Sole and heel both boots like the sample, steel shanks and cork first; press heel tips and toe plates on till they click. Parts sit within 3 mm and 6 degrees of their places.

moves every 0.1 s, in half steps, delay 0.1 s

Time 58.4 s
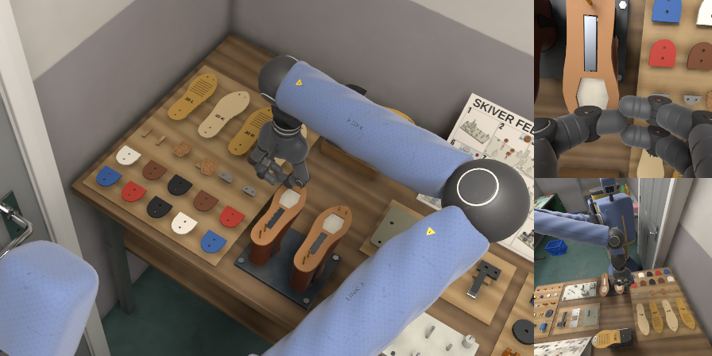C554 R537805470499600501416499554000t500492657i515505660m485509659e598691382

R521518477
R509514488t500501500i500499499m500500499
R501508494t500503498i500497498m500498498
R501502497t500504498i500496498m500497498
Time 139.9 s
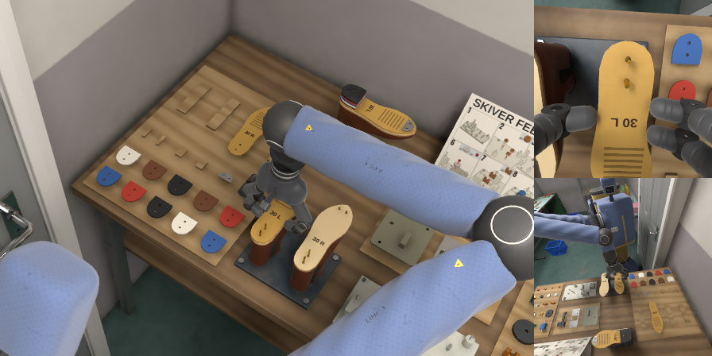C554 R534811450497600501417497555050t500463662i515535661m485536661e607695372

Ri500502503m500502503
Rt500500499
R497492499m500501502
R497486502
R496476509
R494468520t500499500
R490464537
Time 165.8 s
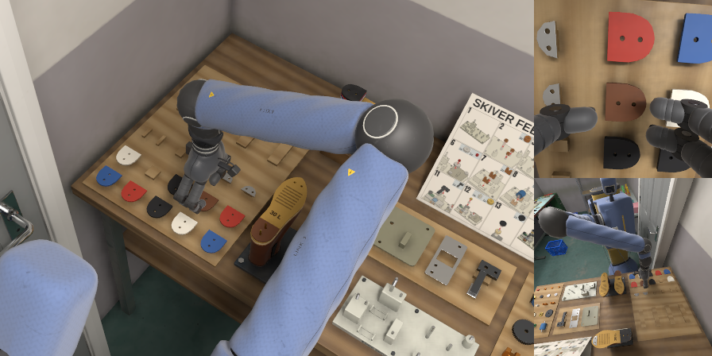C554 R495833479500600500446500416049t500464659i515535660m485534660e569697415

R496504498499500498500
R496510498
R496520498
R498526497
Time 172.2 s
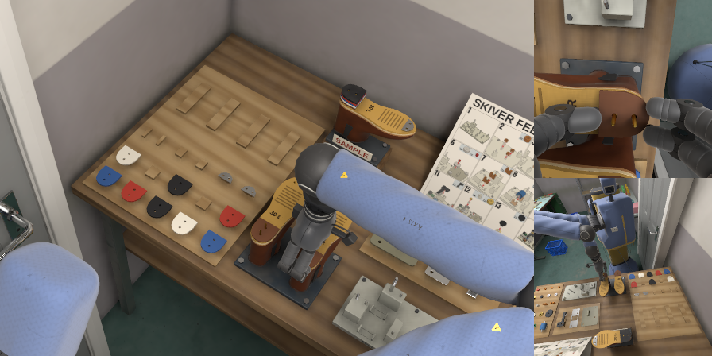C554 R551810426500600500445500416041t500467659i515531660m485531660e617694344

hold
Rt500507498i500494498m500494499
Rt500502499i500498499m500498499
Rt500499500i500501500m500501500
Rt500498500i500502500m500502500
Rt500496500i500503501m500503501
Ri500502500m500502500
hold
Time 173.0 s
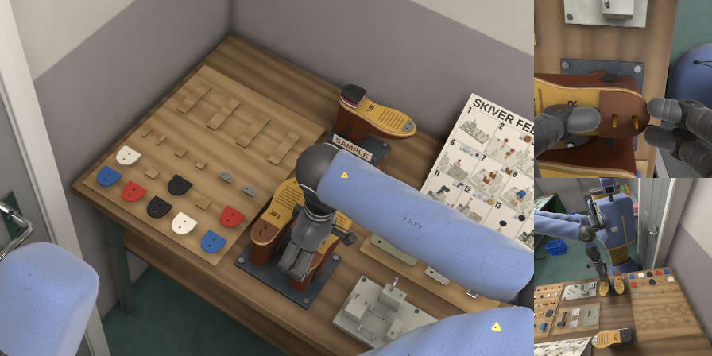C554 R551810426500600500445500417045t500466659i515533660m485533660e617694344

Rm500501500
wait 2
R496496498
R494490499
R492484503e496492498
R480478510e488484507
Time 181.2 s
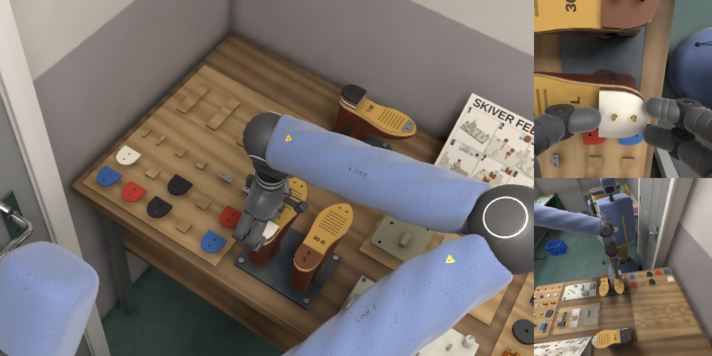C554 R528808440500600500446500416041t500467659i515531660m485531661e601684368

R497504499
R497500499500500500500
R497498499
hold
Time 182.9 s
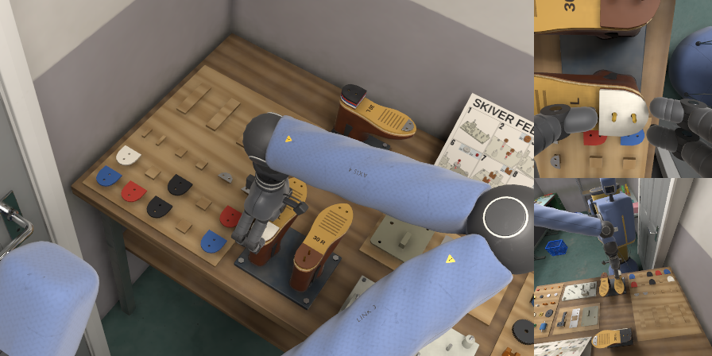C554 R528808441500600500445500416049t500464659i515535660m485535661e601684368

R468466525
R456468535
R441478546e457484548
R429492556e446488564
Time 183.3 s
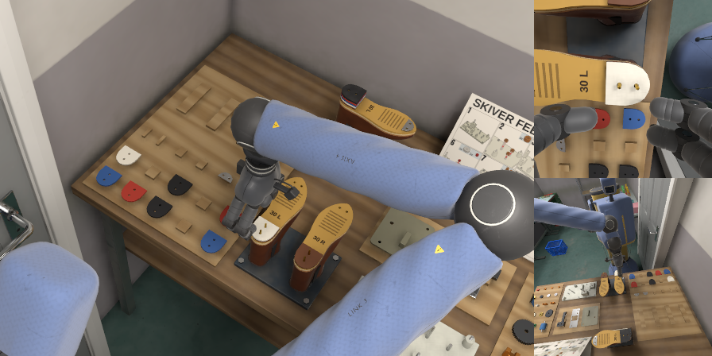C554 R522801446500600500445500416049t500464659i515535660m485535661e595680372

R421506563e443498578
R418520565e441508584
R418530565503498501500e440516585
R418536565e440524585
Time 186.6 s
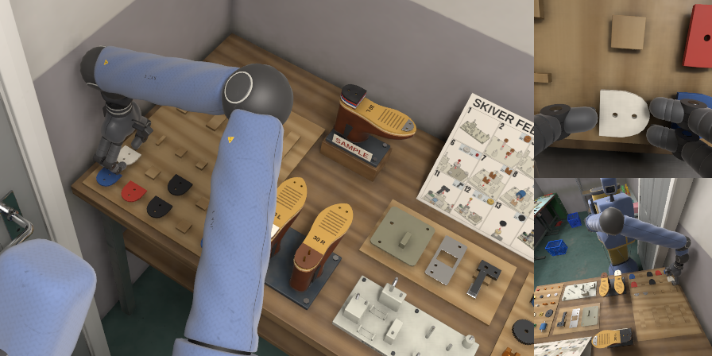C554 R444841511501600500447501415049t500464659i515535660m485535661e518709442

hold
hold
Rt500504500i500496500m500496500
Rt500505500i500495500m500495500
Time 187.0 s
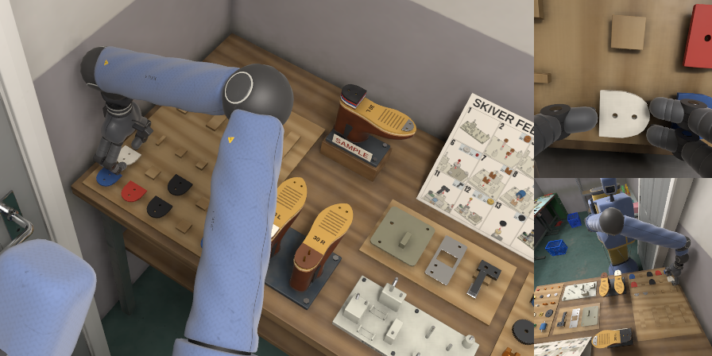C554 R445841511501600500447501415049t500464659i515535660m485535661e518708441

hold
Rt500506500i500495500m500494500
Rt500502499i500499499m500498499
Rt500505498i500496498m500496498
Rt500508496i500494497m500493497
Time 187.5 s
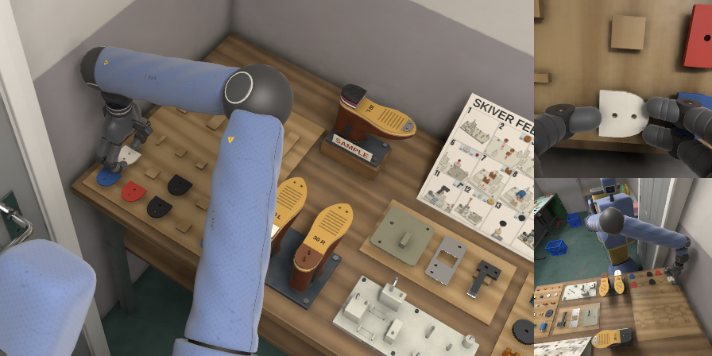C554 R445841511501600500447501415041t500467660i515531661m485531661e518708441

Rt500509496i500493497m500492497
hold
R497490499
R499480498
R501464497
R505450492e500470486
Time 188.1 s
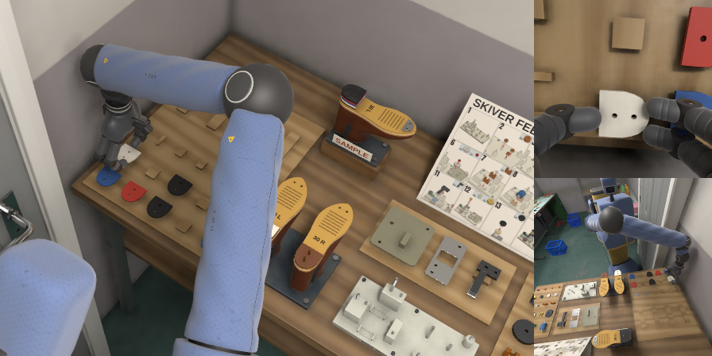C554 R445837511501600500447501415041t500468660i515531660m485531661e518706440

R514438484
R525430475
R540432466
R552440456
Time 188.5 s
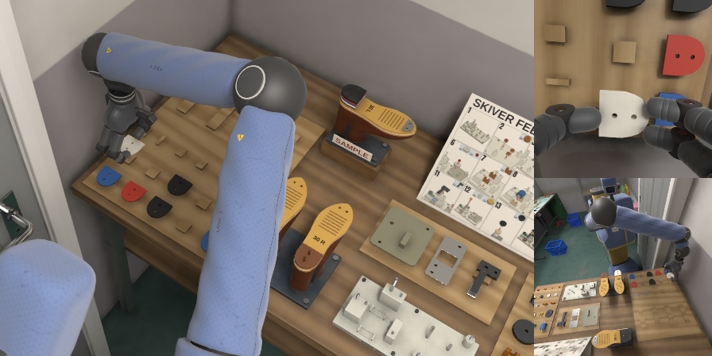C554 R449825507501600501447501415041t500468660i515531660m485531661e522698436

R565454445e569462459
R574464437e577466454
R579470434e581474452
R579474434e582478449
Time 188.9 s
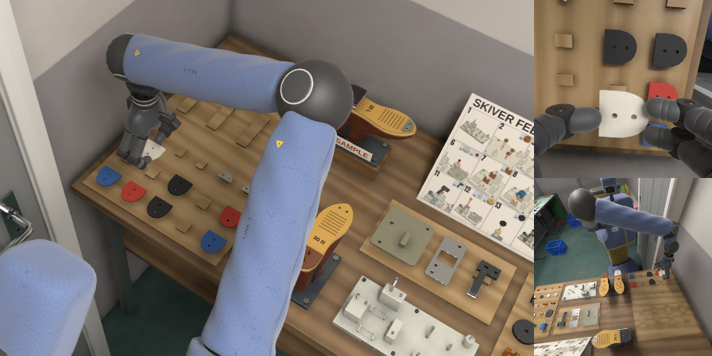C554 R465816495501600501447501415041t500468660i515531660m485531661e538689426

R579476434e580480448
R578476433e578482444
R578474433e578482440
R578476433e576484436
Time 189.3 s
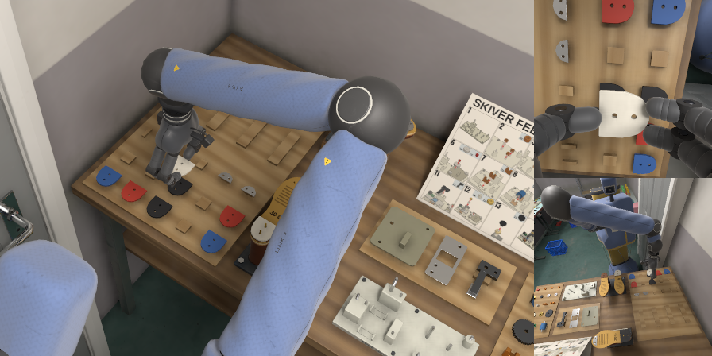C554 R483811480501600501447501415041t500468660i515531660m485531661e557683413

R579476434e574486433
R579476434e573490429
R579474434e571492425
R579476434e570494423
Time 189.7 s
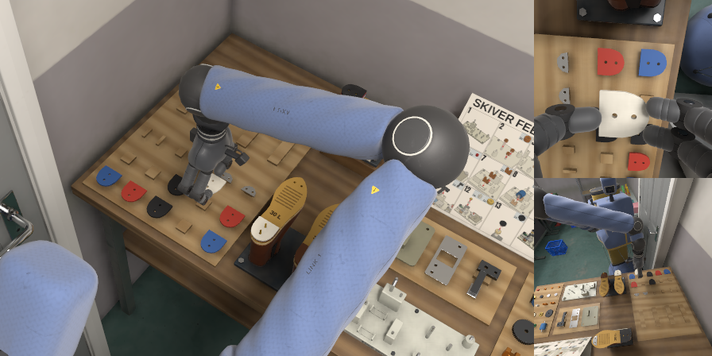C554 R501806466500600501447501415041t500468660i515531660m485531661e574680397

R578478433e568498420
R578482433e567502418
R580486431e566508417
R581488433499502498500e564512413
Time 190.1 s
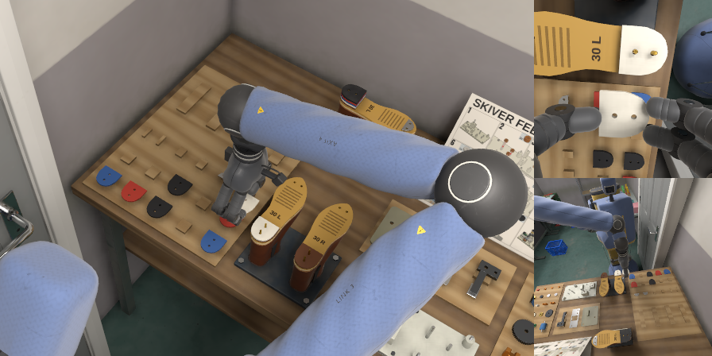C554 R519802451500600501447501415041t500468660i515531660m485531661e590679378

R581494433e563518412
R579498434e562524414
R576502436e557528417
R569504441e549526423
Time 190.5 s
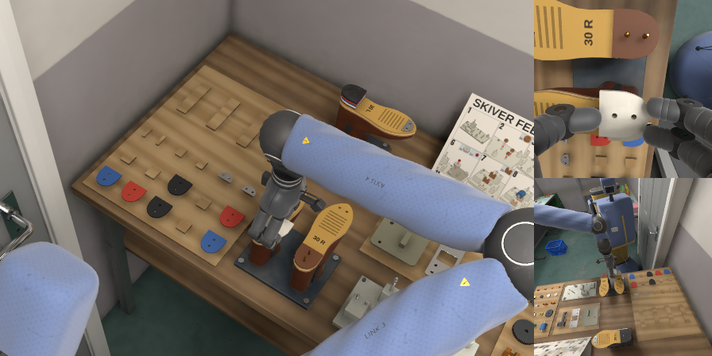C554 R537801437500600502446501416041t500468660i515531660m485531661e604683358

R557504451
R543504464499500498500
R528504478
R515502486
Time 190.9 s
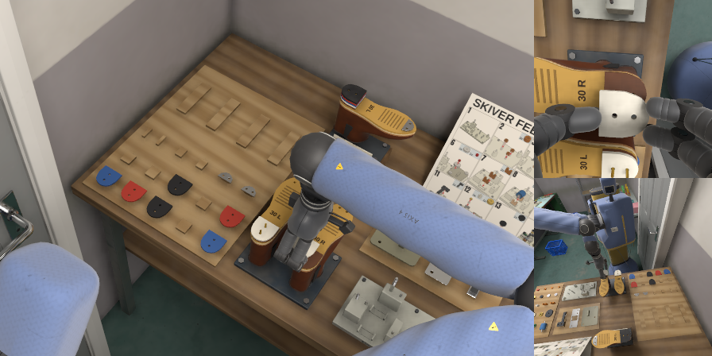C554 R550803427500600502446501416041t500468660i515531660m485531661e615690342

R505500492
hold
R499496498
hold
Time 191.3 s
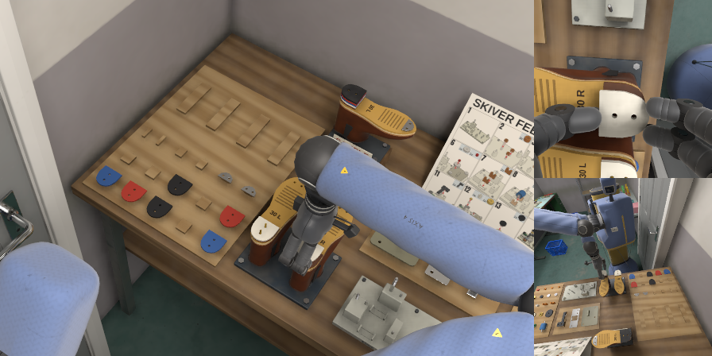C554 R551803426500600501446501416041t500468660i515531660m485531661e615690341

R497498499
R497502499
R497504499
R496506498
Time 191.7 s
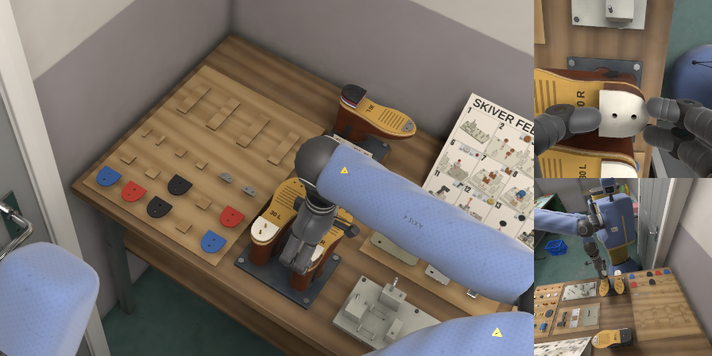C554 R551804426500600501446501416041t500468660i515531660m485531661e615690341

R498506497
R499506498
R497506499
R497506499e503504501
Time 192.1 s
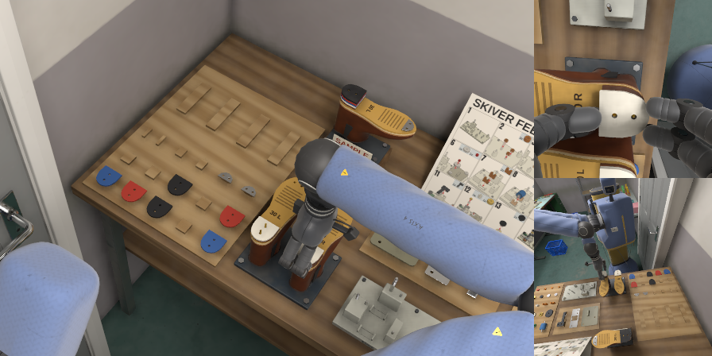C554 R551806426500600501446501416041t500468660i515531660m485531661e616691342

R497506499e503504501
R497506499e504508500
R497508499e506510501
R497508499
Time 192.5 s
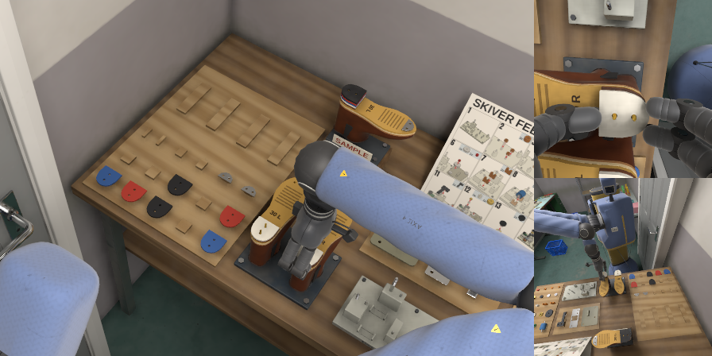C554 R551808426501600501446501416041t500468660i515531660m485531661e616692343

R497506499
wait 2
Rt500507497i500495499m500494498
Rt500503499i500498499m500498499
Rt500499500i500501500m500501500
Rt500497500i500502500m500502500
Rt500496500i500504501m500504500
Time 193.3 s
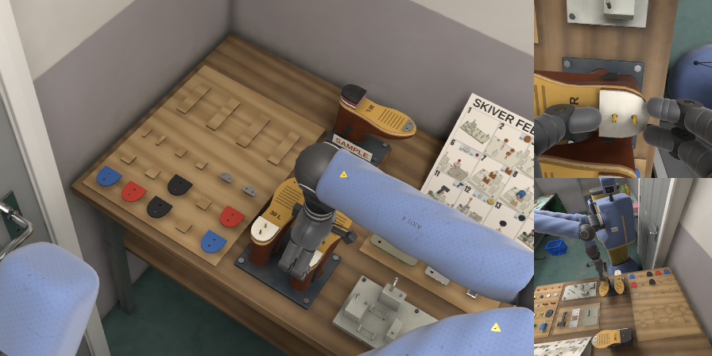C554 R551809426500600501446501416042t500467659i515532660m485532661e616692344

Ri500503500m500503500
hold
Rm500500499
Rt500500499
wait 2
R497488499
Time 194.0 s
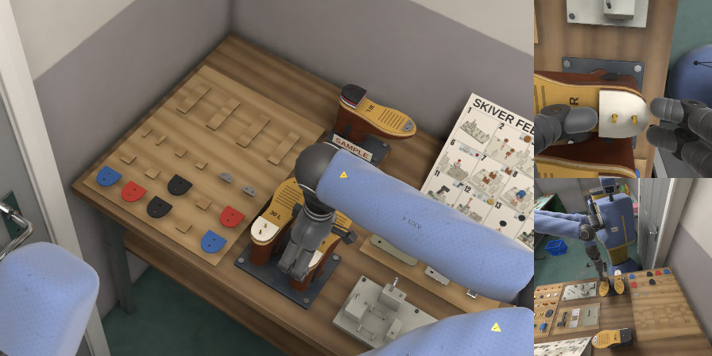C554 R551809426500600501446501416048t500464659i515535660m485534660e616692344

R496480500
R488468503
R478462509
R462462519e475472520
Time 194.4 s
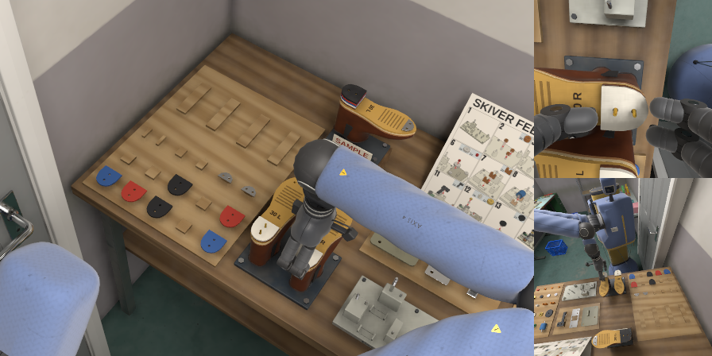C554 R550805426500600501446501416048t500464658i515535660m485534660e615690343

R447468528e468468536
R430482539e463472558
R418498546e458478576
R410512551e452486589
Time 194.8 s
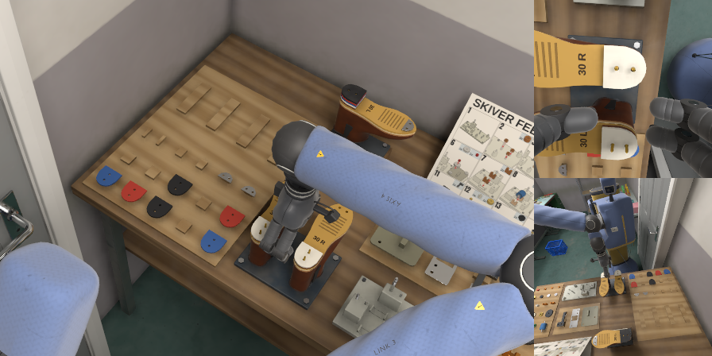C554 R537799434501600501446501416048t500464658i515535660m485534660e604681357

R406522554e450492594
R406528554e447500597
R405530552e446504595
R403530553e443510594
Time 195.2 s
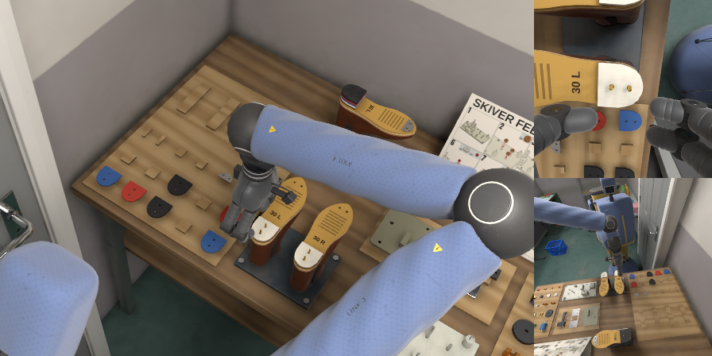C554 R520804444501600500446501416048t500464658i515535660m485534660e593679374

R404528555e441512591
R404530555e436516587
R406530554e434518583
R406530554e431522583
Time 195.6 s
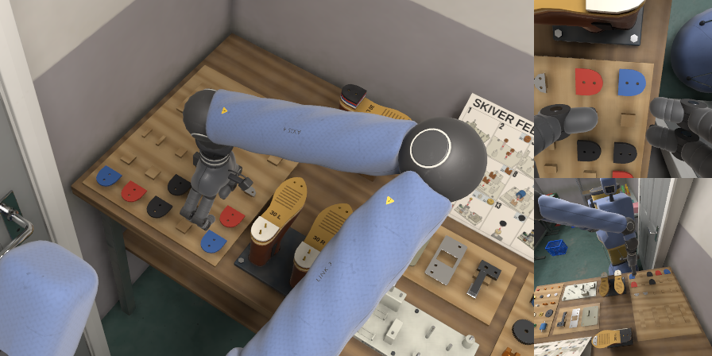C554 R496812458501600500446501416048t500464658i515535660m485534660e573681399

R404530555e429524579
R404530555e426526574
R404530555501500502500e424528571
R404528555e422530567
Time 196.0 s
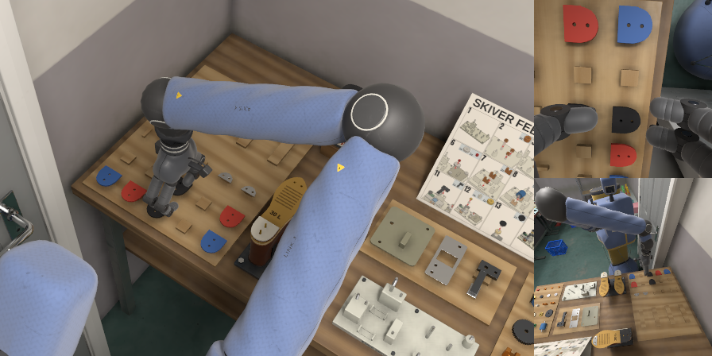C554 R478818468501600500446501416048t500464658i515535660m485534660e560684412

R406528554e420532561
R406530554e418536558
R408528553e418536553
R413526549503498501500e421534547
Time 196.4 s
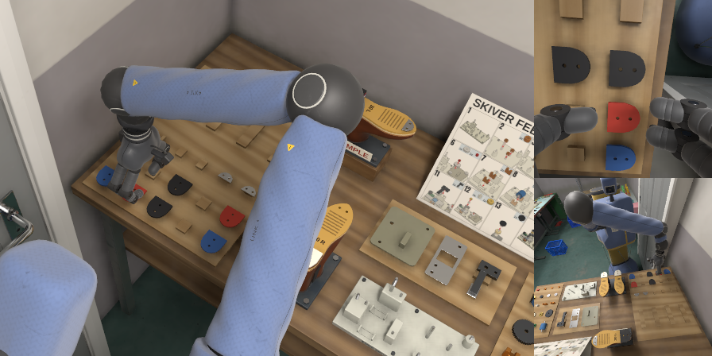C554 R457825480501600499446500416048t500464658i515535660m485534660e540691426

R421524547e427534541
R433522540e438532534
R448516530e451524523
R467510518
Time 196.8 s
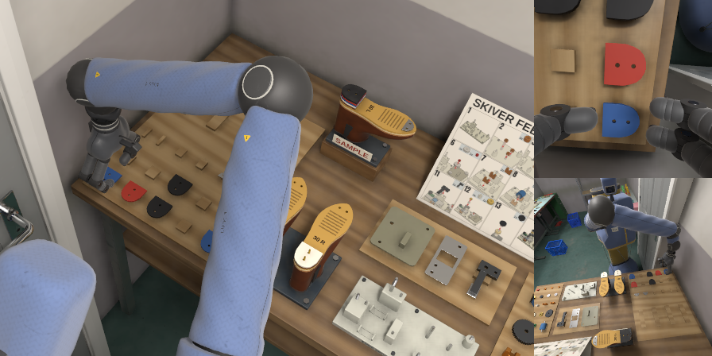C554 R438831491501600500447500415048t500464658i515535660m485534660e520698436

R480504510
R492500505
R496498500
hold
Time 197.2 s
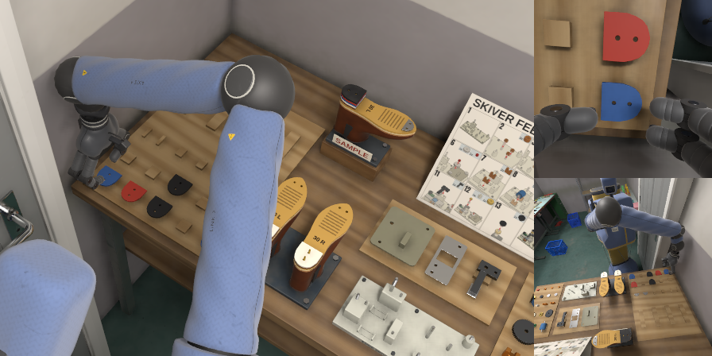C554 R434833493500600500447500415048t500464658i515535660m485534660e517699437

hold
R500504500
R500510500
R501520502
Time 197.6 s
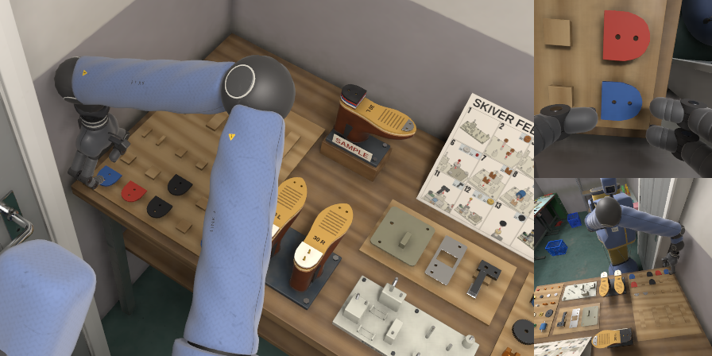C554 R434833493500600501447501415048t500464658i515535660m485534660e518700437

R501528502499500498500
R500528500
R500524500
R500514500
